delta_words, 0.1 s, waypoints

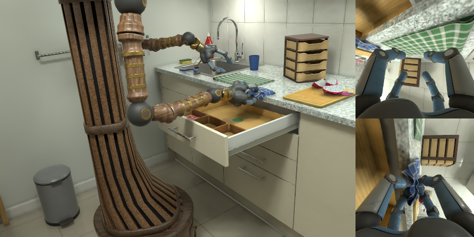R 374 487 1587, 83 17 52, 48 -70 -53, 5, tips 0 -15 173, 12 1 172, 3 10 171, -10 -4 171. L 264 394 1891, 77 64 -5, -46 61 65, 72, tips 0 46 179, 46 0 179, 0 -46 179, -46 0 179. Base. Camera 1413, -3 35 93, 100 8 0

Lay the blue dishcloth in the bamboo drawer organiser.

R right 1 up 1 away 1 tipleft 1 close 5t500516488i473499480m497475481r525505481 L right 0 cw 1 open 1t500500500i500500500m500500500r500500500 B500500500
